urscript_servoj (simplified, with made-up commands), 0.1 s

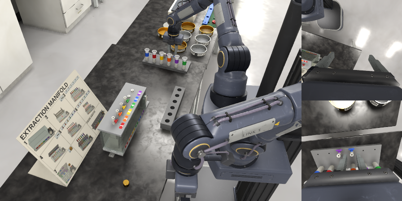R joints 75 45 27 79 -41 48 -107, 314 -628 74, -1 0 -100, -96 27 1, 29. L joints -9 -11 -32 95 -25 87 -23, 281 448 432, 0 0 -100, 0 100 0, 110. Torso joints 573. Base. Camera 334 807 1115, 5 -70 -71, -100 -8 0
right: servoj([1.3165, 0.7938, 0.4747, 1.3810, -0.7204, 0.8442, -1.8687])
right: rq_move(188)
left: servoj([-0.1598, -0.1995, -0.5632, 1.6529, -0.4283, 1.5185, -0.4091])
left: rq_move(0)
set_torso([0.573])
set_base([0.000, 0.000, 0.0000])

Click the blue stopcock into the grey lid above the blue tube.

right: servoj([1.3177, 0.8084, 0.4664, 1.3849, -0.7310, 0.8140, -1.8630])
set_base([0.000, 0.000, -0.0004])
